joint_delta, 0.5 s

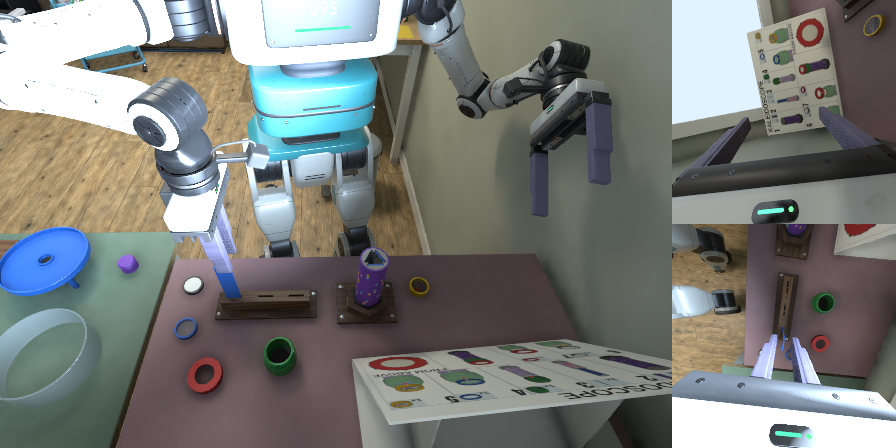R joints 94 53 -93 112 -88 88 -19, 431 -228 917, 3 2 -100, 98 -22 2, 26. L joints -1 37 24 130 -116 68 -97, 505 307 1020, 84 -38 -39, -38 11 -92, 128. Torso joints 339. Base. Camera 786 -145 1386, -62 18 -76, 24 97 3

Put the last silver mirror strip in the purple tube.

R488502466489486480469500 L499499500500499499499500 T501 B500500500
